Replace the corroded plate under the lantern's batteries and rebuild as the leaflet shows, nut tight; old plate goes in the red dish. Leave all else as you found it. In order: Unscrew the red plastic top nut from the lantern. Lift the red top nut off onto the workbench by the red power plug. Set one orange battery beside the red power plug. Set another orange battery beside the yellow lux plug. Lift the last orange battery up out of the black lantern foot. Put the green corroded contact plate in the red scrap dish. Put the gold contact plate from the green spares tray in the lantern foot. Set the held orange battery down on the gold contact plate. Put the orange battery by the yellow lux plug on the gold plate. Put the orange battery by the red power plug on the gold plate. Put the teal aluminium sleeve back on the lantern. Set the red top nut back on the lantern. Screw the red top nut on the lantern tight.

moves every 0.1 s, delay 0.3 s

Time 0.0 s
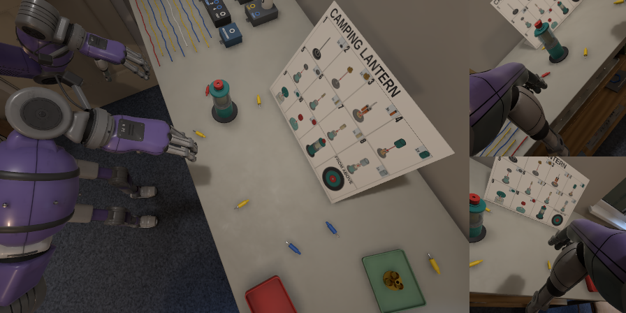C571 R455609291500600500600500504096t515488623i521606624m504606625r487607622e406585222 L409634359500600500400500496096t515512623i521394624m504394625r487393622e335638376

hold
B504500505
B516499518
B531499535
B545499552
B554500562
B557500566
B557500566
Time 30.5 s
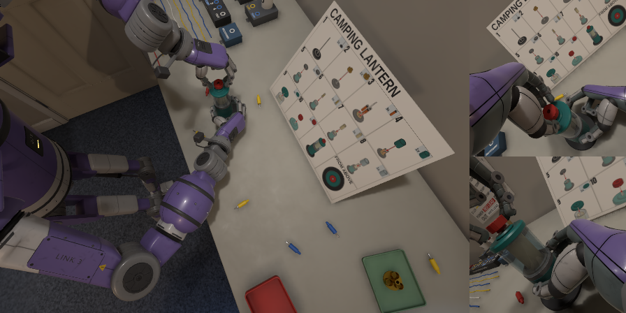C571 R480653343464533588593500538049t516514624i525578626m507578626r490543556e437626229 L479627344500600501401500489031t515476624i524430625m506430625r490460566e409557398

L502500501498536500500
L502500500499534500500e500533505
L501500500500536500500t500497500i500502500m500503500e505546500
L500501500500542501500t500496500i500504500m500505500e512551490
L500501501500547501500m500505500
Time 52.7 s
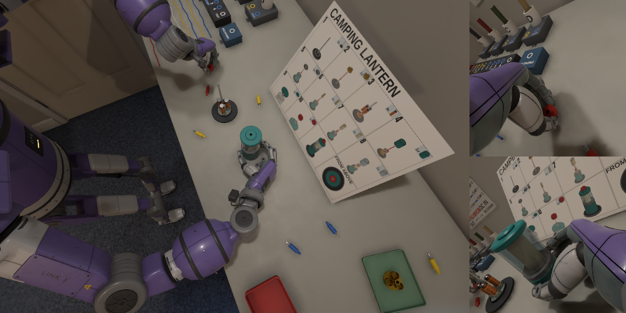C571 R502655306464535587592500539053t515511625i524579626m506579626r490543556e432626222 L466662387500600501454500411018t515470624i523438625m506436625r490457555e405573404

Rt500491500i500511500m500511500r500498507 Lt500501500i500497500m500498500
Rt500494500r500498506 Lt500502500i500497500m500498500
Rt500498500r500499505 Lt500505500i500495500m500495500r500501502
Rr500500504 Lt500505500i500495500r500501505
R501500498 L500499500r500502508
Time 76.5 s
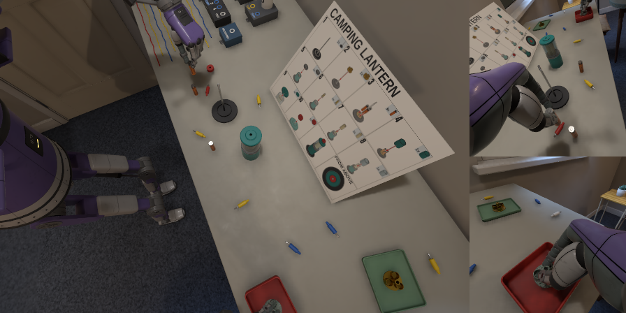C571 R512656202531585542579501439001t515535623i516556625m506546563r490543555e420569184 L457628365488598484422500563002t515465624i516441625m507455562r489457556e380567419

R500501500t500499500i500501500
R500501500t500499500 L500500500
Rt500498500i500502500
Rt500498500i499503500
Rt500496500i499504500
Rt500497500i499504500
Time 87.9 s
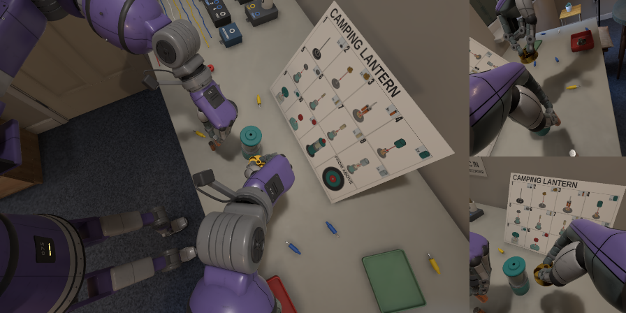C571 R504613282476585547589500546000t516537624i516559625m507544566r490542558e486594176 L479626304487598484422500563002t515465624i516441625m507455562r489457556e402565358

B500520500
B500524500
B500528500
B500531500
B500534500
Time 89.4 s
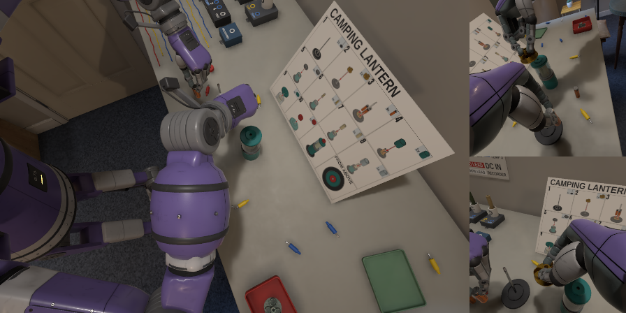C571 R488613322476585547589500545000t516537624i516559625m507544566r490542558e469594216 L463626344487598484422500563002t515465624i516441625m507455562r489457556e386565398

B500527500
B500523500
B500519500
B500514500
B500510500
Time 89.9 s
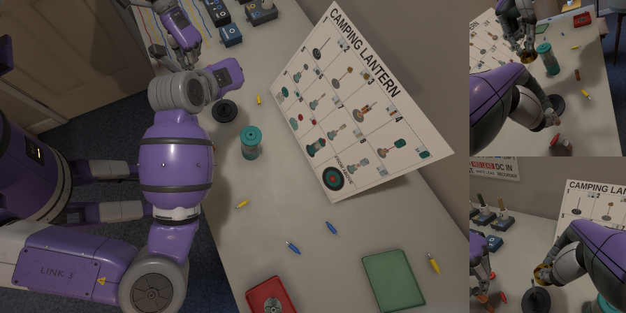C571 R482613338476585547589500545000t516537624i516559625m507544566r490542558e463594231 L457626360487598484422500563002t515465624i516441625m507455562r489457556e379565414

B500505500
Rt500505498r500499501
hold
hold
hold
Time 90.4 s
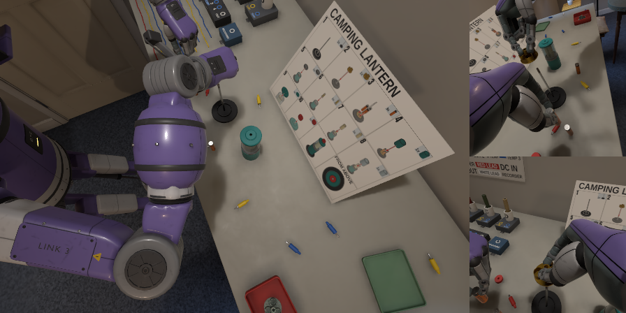C571 R479613345476585547589500545000t516537624i516559625m507544566r490542558e460594238 L454626366487598484422500563002t515465624i516441625m507455562r489457556e377565421

hold
R500507501
R500515500
R500519500500499500500
R500517500
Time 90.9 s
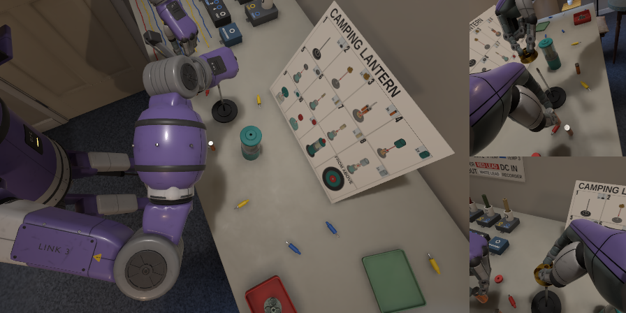C571 R479613344476585547589500545000t515537624i516559625m507544566r490541559e460594238 L454626366487598484422500563002t515465624i516441625m507455562r489457556e377565420

R499511501
hold
R500500500
hold
hold
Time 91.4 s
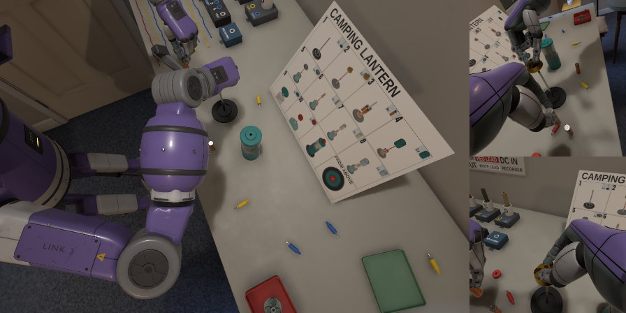C571 R479620345476585547589500546000t515537624i516559625m507544566r490541559e459598237 L454626366487598484422500563002t515465624i516441625m507455562r489457556e377565420

hold
R499500499500500501500
R499500498501500502500
R500502498
R500504499
R500506500
R500507500
R500509500
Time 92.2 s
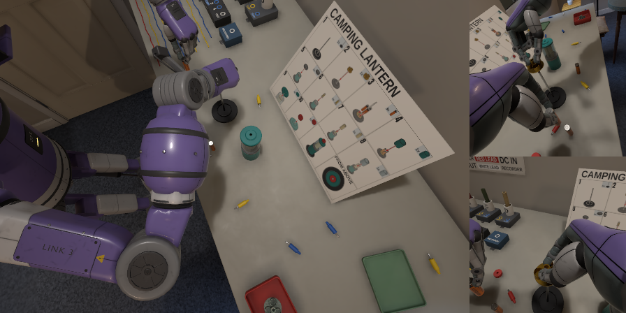C571 R479621344474584548589501546000t515537624i516559625m507544566r490541559e458598237 L454626366487598484422500563002t515465624i516441625m507455562r489457556e377565420

R500510499
R500507500
hold
hold
hold
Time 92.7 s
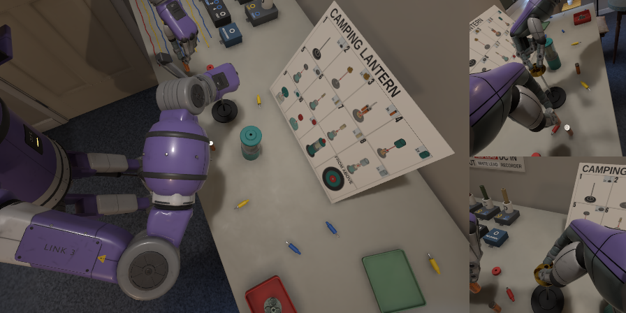C571 R479625344474584548589501546000t515537624i516559625m507544566r490541559e457600236 L454626366487598484422500563002t515465624i516441625m507455562r489457556e377565420

R500512500
R500526500
R500538499e493514498
R500541500e492515498
R500542500e491517500
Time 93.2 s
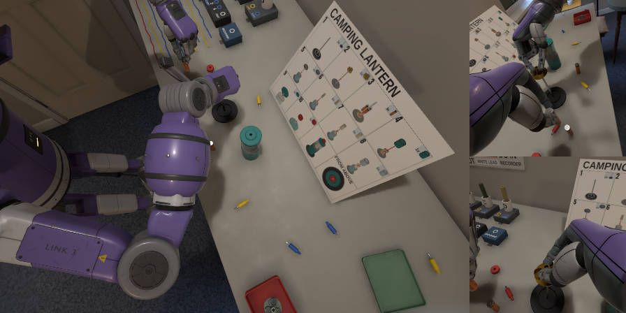C571 R479629344474584548589501546000t515537624i516559625m507544566r490541559e457601236 L454626366487598484422500563002t515465624i516441625m507455562r489457556e377565420

R499542500e490517501
R499536500
R500526500i501494499
R500518500
R500512500t501503499i501496499
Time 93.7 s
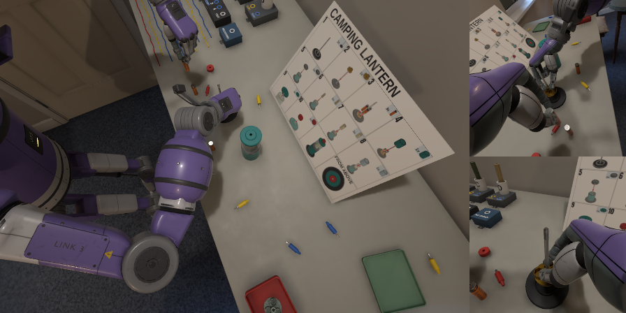C571 R479650344474584547589501546000t515537624i516559625m507544566r490541559e453610236 L454626366487598484422500563002t515465624i516441625m507455562r489457556e377565420

R500506500t500501500i500499499
Rt500499500i500501499
R500500500500499500500t500499500i499502500
Rt500498500i499502500
Rt500497500i499503500
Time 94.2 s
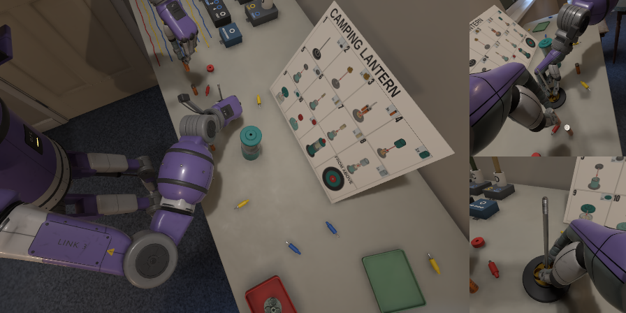C571 R479657344474584548589501546001t515536624i516560625m507545566r490541559e450613236 L454626366487598484422500563002t515465624i516441625m507455562r489457556e377565420

Rt500496500i500503500 L502501500
Rt500497500i500503500 L511504502500499500500
R500499499t500499500 L523508503
R503491495t500498500m500500502r500500502 L534514499499498499500
R505483489499501500500t501497500m500498504r500499504 L542520491499497499500
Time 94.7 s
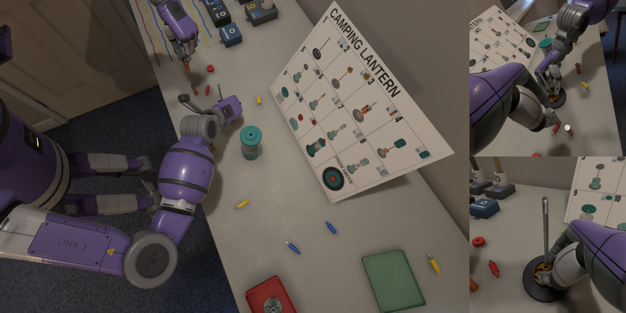C571 R479657344474584547588501547006t515533624i516563625m507545566r490541559e450613236 L455626366487598484422500562002t515465624i516441625m507455562r489457556e377565420

R500483478496504498500t500497500r500499505 L541523481500496498500e538510480
R493487469492507496500m500499504r500499505 L537525473500496498500e538510477
R488491462489509495500t500499500 L534525470500496498500e535512475
R485492458487510495500t500499500r500500502 L531524470500497498500e532514474
R485493458486511495500m499500502 L522521475500498498500e523511480
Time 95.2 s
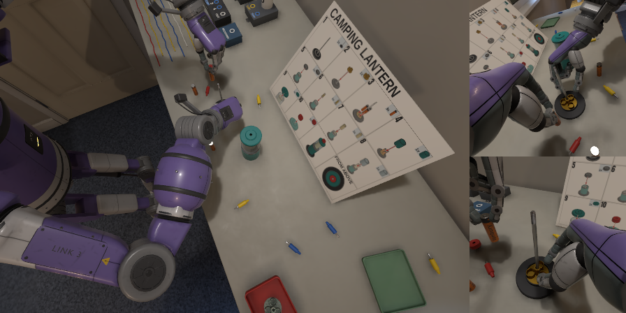C571 R479652337477586545590501543009t515529624i515565625m507543569r490540563e451610232 L474635361489598482419501559002t515465624i516441625m507455562r489457556e392570413

R485494459485511495500m499500502 L512518481500498499500
R487495466488509496500 L504509491
R491496475491506497500m500501502e499492492 L501502497
R495499486494503499500
hold
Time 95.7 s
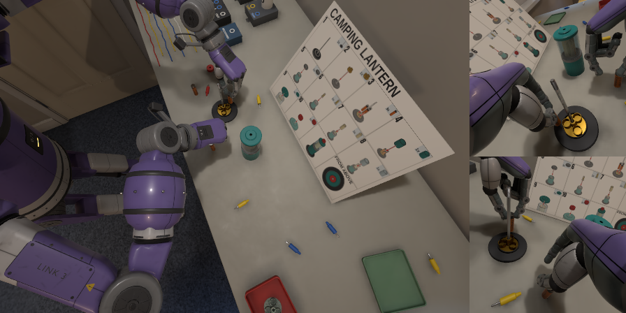C571 R473648315493596527597500525010t515528624i516565625m506543573r490540566e448606221 L485646348491598481417503555002t515465624i516441625m507455562r489457556e407577402

hold
R500500500
R500501500 L499500500
R500506501 L494500498
R499512502 L490501496500500501500
R499514503 L491501496
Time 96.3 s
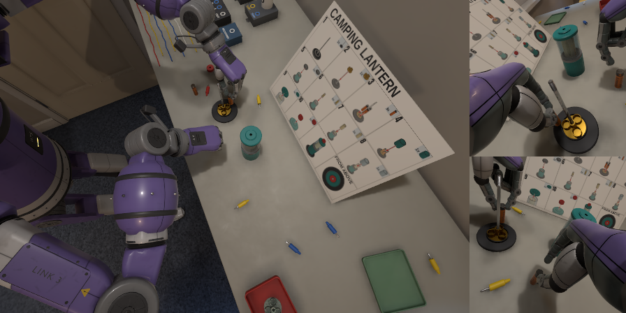C571 R471647310496598520598500522011t515528624i516565625m506543574r490540566e447604219 L485647348491598481417503555002t515465624i516441625m507455562r489457556e407577402

R499513503t500502500i499499500 L495501497
R500509502t500504500i500497500 L499501499
Rt500504500 L500502499
Rt500504500i500496500 L501503499
R500500500t500504500i500496500 L501503499
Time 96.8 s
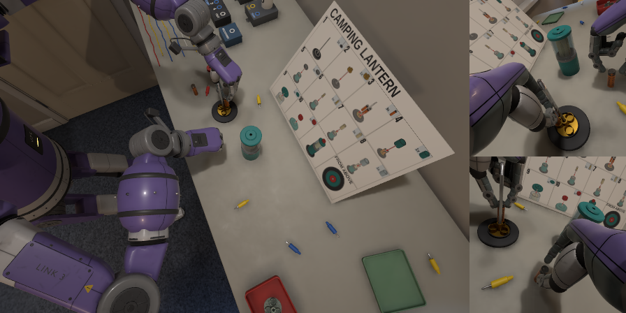C571 R471653311495598520598500522011t515529624i515565625m506543574r490540566e446607220 L482647347491598481416502555002t515465624i516441625m507455562r489457556e406576403

L501503500
Rt500504500i501496500 L500503500
Rt500502499i500497499
Rt501507498i501493498m500500498r500500498
Rt501512496i502489496m500500497r500500497
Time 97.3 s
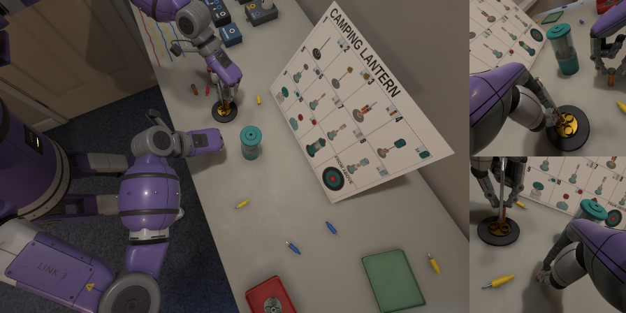C571 R471654311495598520598500522003t515534624i515561625m506544574r490540566e446607220 L482648346491598481417502555002t515465624i516441625m507455562r489457556e406577402

R500499500
R500494500t501512496i502488496m500500497r500500497
R501489501m500500497r500500497
R508486503500501500500m500500497
R515485505m500500497r500500497
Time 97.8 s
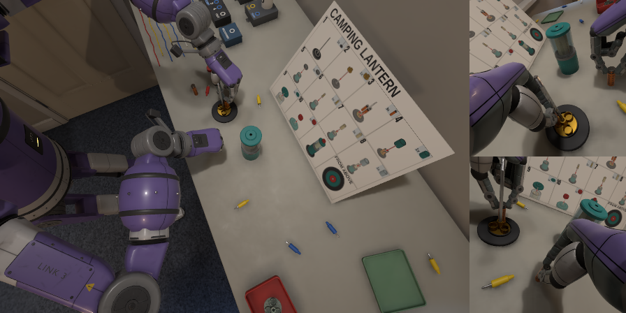C571 R471654311495598520598500522001t515535624i516559625m506544572r490540563e446607220 L482649346490598481417502555002t515465624i516441625m507455562r489457556e406577402

R518487506500501499500
R516490506500501499500m500500497r500501497
R509494504
Rm500500497
R500500500m500500497r500501499
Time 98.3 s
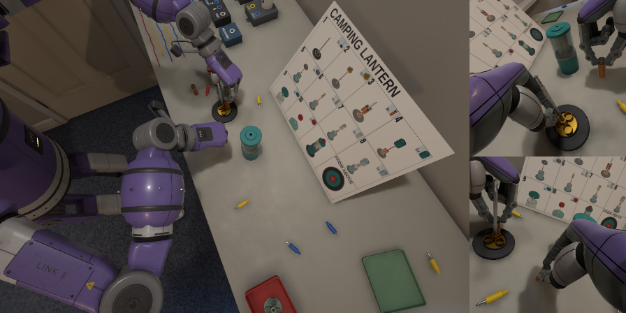C571 R476647313496598520598500520001t515536624i516559625m506544568r490540559e449605222 L482649346491598481417502555002t515465624i516441625m507455562r489457556e406577402

hold
L500501500
Rm500501499r500501499 L500504500
L500506500t502490497i502510497
L500504500t501497499i501503499
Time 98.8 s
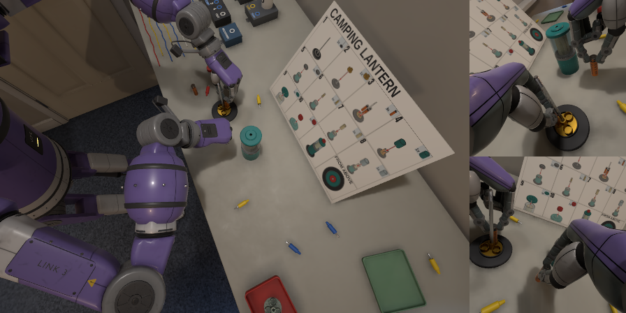C571 R478646314497598520598499520001t515536624i516559625m507544563r490542557e450605223 L482649346491598481417502555002t515465624i516441625m507455562r489457556e406577402

L500502500500499500500t500501500i500499500
Li499499500
Lt499502500i499498500
Lt500502500i500498500
Lt500505500i500495500m500500502r500501502
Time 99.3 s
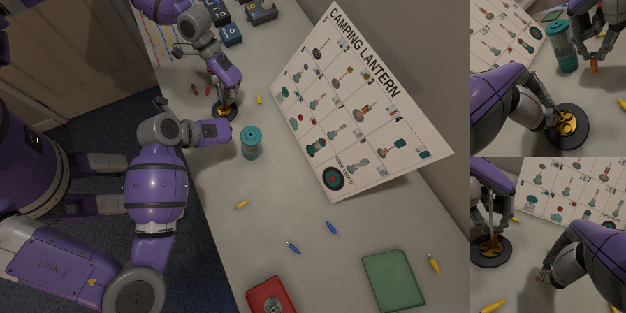C571 R478646314497598520598499520001t515536624i516559625m507545563r490543556e450605223 L482651346491598481416502555004t516466624i516440626m507455562r489457556e406578402

Lr500501505
L500498501m500501507r501503506
L501489502m500503506r501502507
L501480505500499500500m500501507
L497482508500494500500m500499504r500500504e494480507
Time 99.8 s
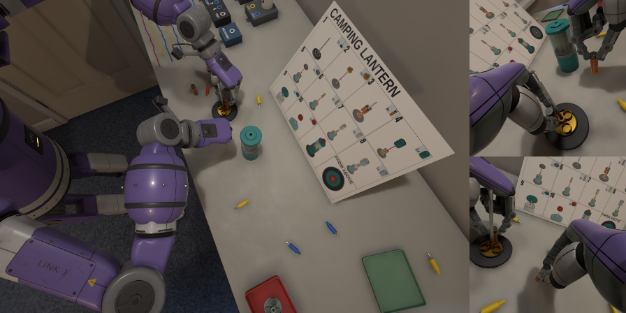C571 R478646314497598520598499520001t515536624i516559625m507545563r490543556e450605223 L482651346491598481416502554012t515471624i516435626m507455564r489458559e406578402

L492489511500488500500m500499504
L488496513500484500500
L486500514500482501500e489477508
L485502514500481501500e486486510
L485502514500480501500e484496512
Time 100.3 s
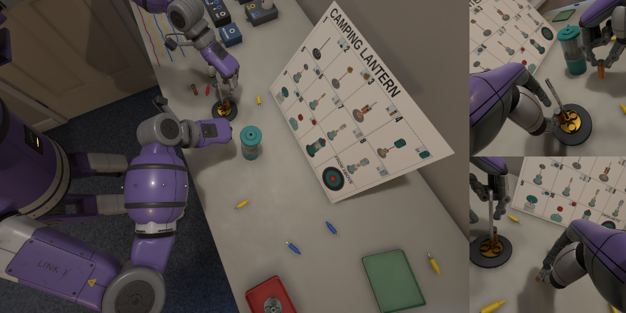C571 R478646314497598521598499520001t515536624i516559625m507545563r490543556e450605223 L480644350493598480410502544012t515472624i515434626m507456573r490460566e404570405

L485502514500480501500
L486501514500480500500m499500501
L486501514500481500500
L486501513500481500500
L486501511500481500500
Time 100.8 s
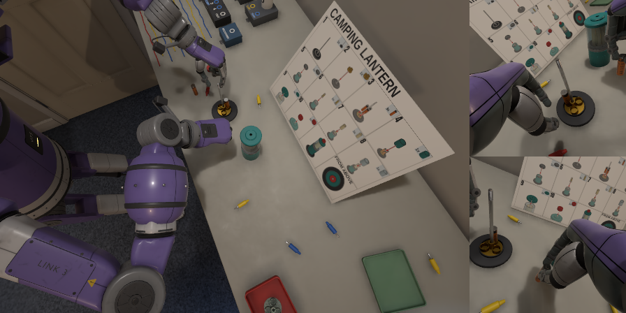C571 R478646314497598520598499520001t515536624i516559625m507545563r490543556e450605223 L473645358499598479401501511012t515472624i515434626m507456574r490460566e396565411

L485502510500481500500
L484503508500481501500
R500500502 L484503506500481501500e495506502
R501500512500501500500 L484503503500481501500e498505501
R501500525t502511496e510505526 L483503502500481501500e500506499
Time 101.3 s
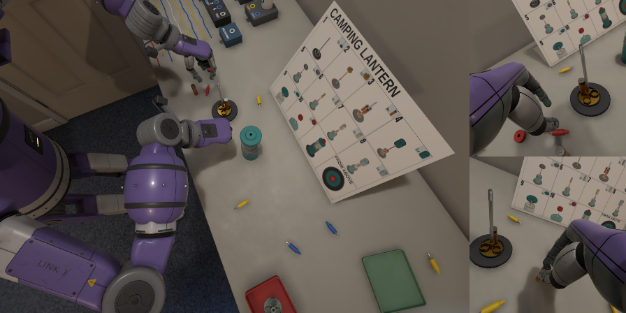C571 R478646314497598521598499520001t515536624i516559625m507545563r490543556e450605223 L465645364507598480403501476012t515472624i516434626m506456574r490460566e387572416

R501500539500502500500e513508540 L483504500500481501500e503507498
R502499546e512509549 L483503498500482500500e506507497
R501501542500502499500e507508544 L485503497500485500500
R501503531 L488503496500488501500
R501502516 L494501497
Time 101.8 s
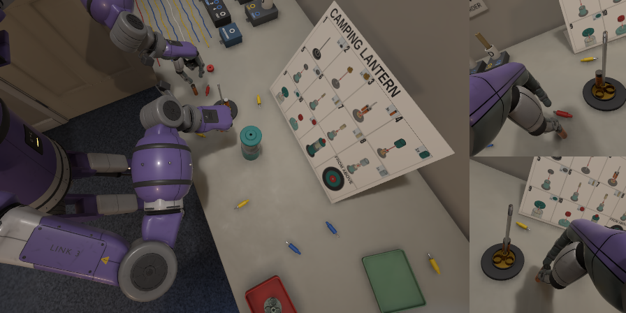C571 R479646326497598521598499518001t516535624i516559625m507545563r490543556e453607233 L457647365512598483417500444012t515472624i516434626m506456574r490460566e386576417

R500502505 L498501498500498500500
hold
L500500500
L500501500
L501506499
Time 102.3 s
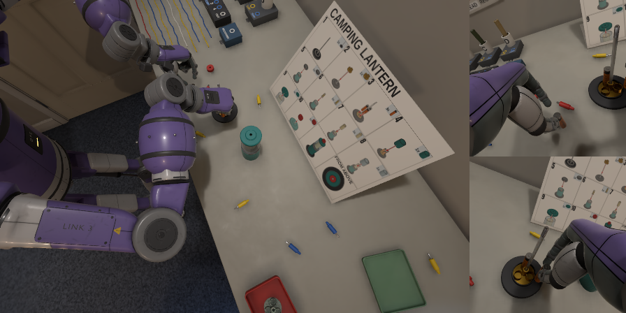C571 R479647337498598520599499516001t516535624i516559625m507545563r490543556e455610248 L453647364515598484426500432012t515472624i516434626m506456574r490460566e388578416

L503512497
L503514497
L502513498t500497500i500504500
L501509498t500495500i500506500
Lt500495500i500506500
L500501500t500495500i501507500
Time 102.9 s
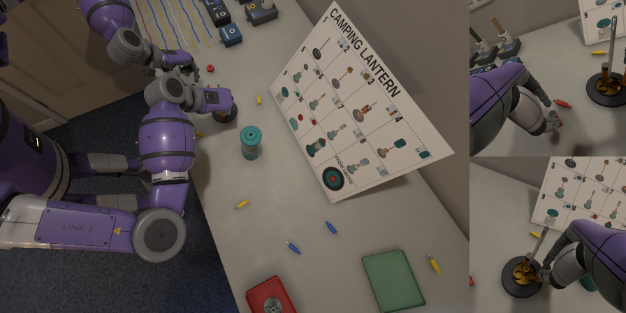C571 R479647337498598521599499516001t516535624i516559625m507545563r490543556e455610247 L453651363514598484426500433012t515472624i516434626m506456574r490460566e389580414

Lt500495500i501507500
Lt500499499i500503499
Lt500495498i500507497m500500499
Lt501490496i502511495m501500497r500500497
Lt501486495i502512495
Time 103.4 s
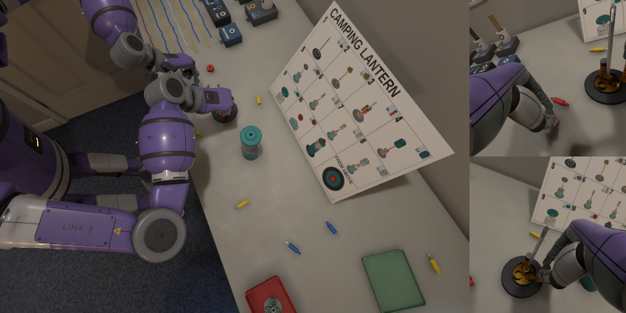C571 R479647337498598521599499516001t516535624i516559625m507545563r490543556e455610247 L454654363515598484426500433003t515467625i516441627m506456574r490460566e390582414

Lm500500497r500500497
L500499500m500500497r500500497
L500494500t502488497i502512496m500500497
L500488500m500500497r500500497
L498481501501499500500
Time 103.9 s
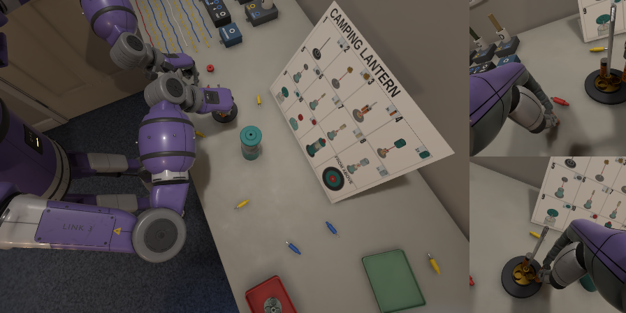C571 R479647337498598521599499516001t516535624i516559625m507545563r490543556e455610247 L454654363514598484426500433002t515466624i516443625m507456572r490460563e390582414

L495477502501498500500m500500497r500499497e498486503
L484480506500497500500e489487507
R499500501 L474488510500496500500
R498500507499500498500 L475499510500496500500t502488496m500500497r500499498
R497501512499500496500 L483507507500497500500
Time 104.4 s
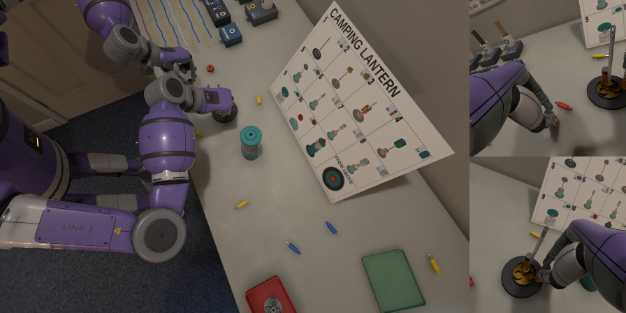C571 R479647337498598521599499516001t516535624i516559625m507545563r490543556e455610247 L453647363515598485427501432002t515466624i516442625m506456568r490460559e389578415

R498501511 L491507503
R500502506 L497503501m500499498r500499499
R500502502500500499500
R500502500
R501502500
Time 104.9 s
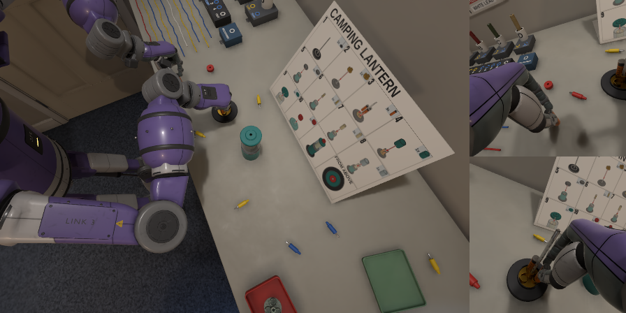C571 R478647341501598520599495516001t516535624i516559625m507545563r490543556e455611251 L443646367516598486431501428002t515465624i516442625m507456564r490458556e381578419

R502503500
R501504500
R499504500
hold
hold
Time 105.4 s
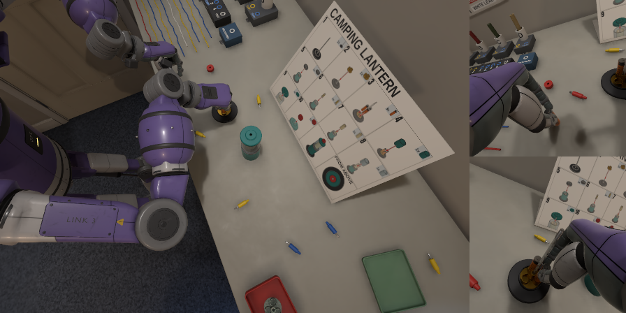C571 R479648341502598520598494516001t516535624i516559625m507545563r490543556e455611252 L443646367516598486431501428002t515465624i516442625m507455563r490457556e381578419

hold
R500503500
R500505500t500508498i501491497
R500504500t500503499i500497499
R500502500500499500500t500499500i500501500
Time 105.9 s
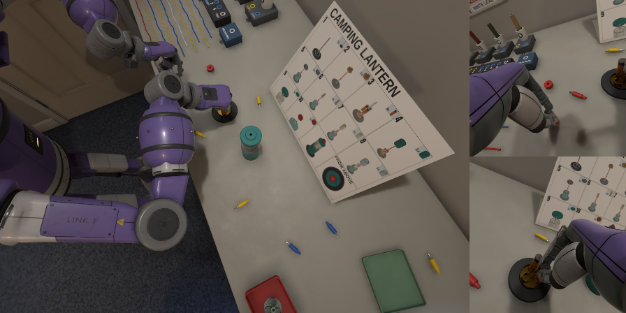C571 R479649341502598520598494516001t516536624i516559625m507545563r490543556e454612252 L443646367516598486431501428002t515465624i516442625m507455563r490457556e381578419

Rt500499500
Rt500498500i500502500
Rt500498500i500502500
Rt501497500i500503500
Rt500497500m500500502r500499502
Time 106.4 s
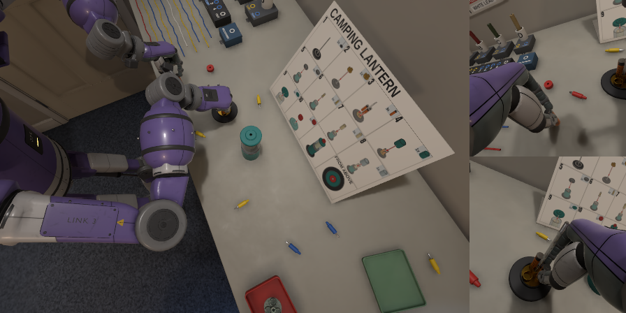C571 R479651341502598520598494517004t516534624i516561625m507545563r490543556e454612251 L443646367516598486431501428002t515465624i516442625m507455563r490457556e381578419

R500498500t500497500i500502500m500499505r500499505
R500491498t499498500i499502500m500497506r500499505
R501483496m500499507r500499505
R507480491t499499500r500499505e507487493
R515481487m500501504r500499505 L502500499
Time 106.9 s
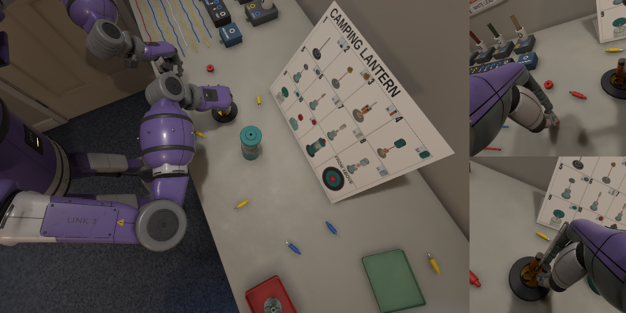C571 R479650341502598520598495517009t516530624i516564625m507544566r490542559e454612251 L443646367516598486431501428002t515465624i516442625m507455563r490457556e381578419

R525484481 L511500493
R533486476m500500502 L522500486
R536488474m499500502 L534499478e538500480
R534489476 L542499473e544499474
R528490480 L547499471e544501469
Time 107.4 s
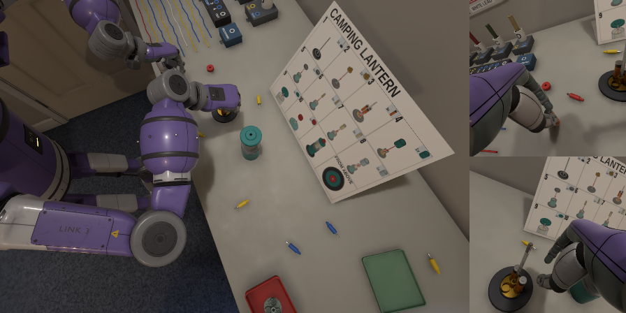C571 R487641334502598520598494517011t515529624i515566625m507543572r490541566e457607246 L446646365516598486431501428002t515465624i516442625m507455563r490457556e383578418

R520493485 L545500472e538503469
R511496492 L536502477e529504473
L525504483
L514502491
hold
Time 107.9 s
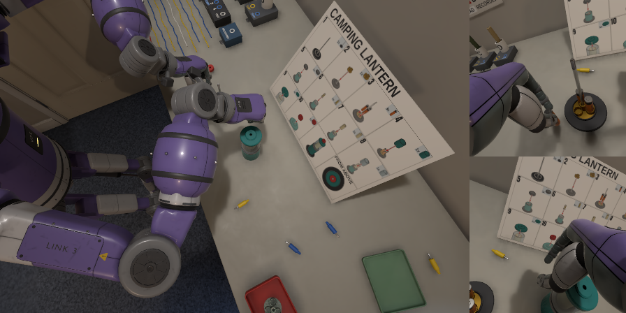C571 R501636324502598520598495517011t515529624i515566625m506543574r490541566e457601237 L468646351515598486431501428002t515465624i516442625m507455563r490457555e404579404

L500500500
hold
hold
Rt500495502i500506502m500500505
Rt500483502i501518502m499504521
Rt500470501i504529501m499525543
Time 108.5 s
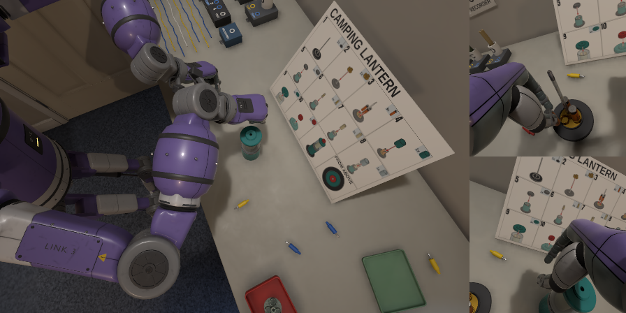C571 R501636324502598520598494517011t515529624i515566625m506543574r490541566e457600236 L473646348516598486431501428002t515465624i516442625m507455563r490457555e409580399

Rt500466498i507532498m499549545
Rt500474497i506523497m501558530
Ri505512497
Rm501521501
Rm501507499
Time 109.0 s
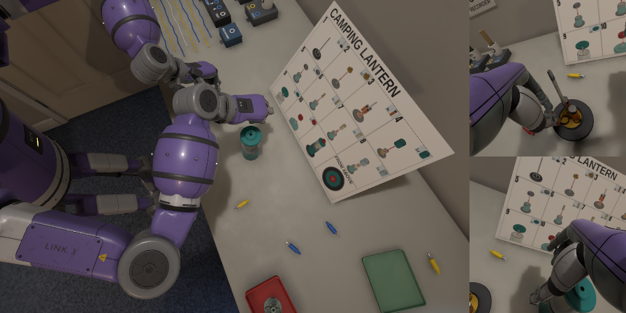C571 R501636324502598520598494517075t515497625i520598626m505575622r490541566e457600236 L473647348516598486431501428002t515465624i516442625m507455563r490457555e409580399

R500499500t500502500i501498500m500498499 L501500499
R500491498503499501500t500508501i500493500m500490499 L506501496501500501500
R501481495507498502500t500509501i500490500m500488500 L510501493
R502473490512498503500t500508501i500493499m500494500 L508501493501500501500
R503469487515497504500t500506500i500499499m500495500 L504502496
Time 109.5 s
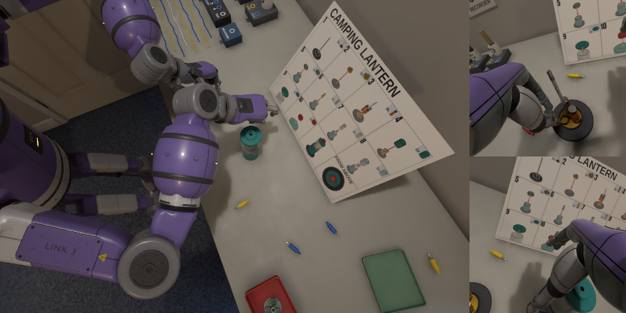C571 R501635324502598520598495518096t515490623i524600626m506604625r490541566e457600236 L473647348516598486431501428002t515465624i516442625m507455563r490457555e409580399

R504471480517496505500t500504501m500498500e489488464 L502502499
R505478473517496505500t500508501i500498500m500495500r500500499 L501502500
R506490465517495506500t500502500i500499500m500499500r500499500 L500502501
R507498460518495506500t500506500i500497500m500498500r500500499 L500503501
R507508463517496506500t500497499i500501500m500501500r500500501 L500504500
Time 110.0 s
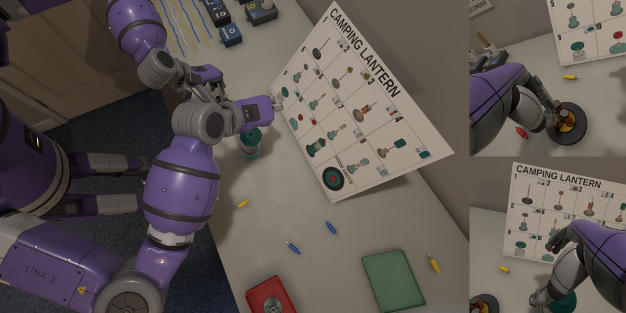C571 R502621317494590543598496522078t515500625i523593625m506593625r490541566e454596224 L476648346514598487431501428002t515465624i516442625m507455563r490457555e412581395

R506518468517496506500 L500503500
R505528478517496506500
R504537484517497507500 Lt503488496
R503543490517497507500
R502545494516496506500
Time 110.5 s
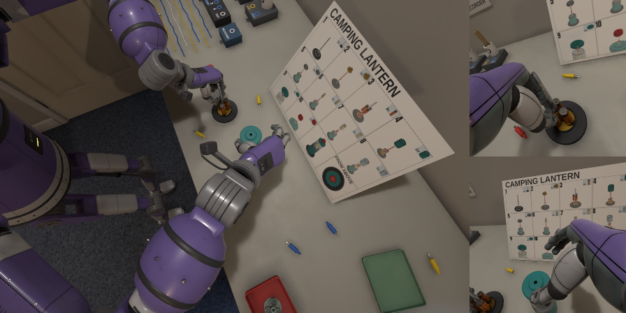C571 R505623300481571567596498529075t515502624i523592625m506592625r490540566e442593205 L476649346514598487431501428002t515465624i516442625m507455563r490457555e412582395

R501547496516496506500
R501545497516496506500
R500540497514497506500 L500501500
R500531498511497504500
R500517499506499502500 L500500500
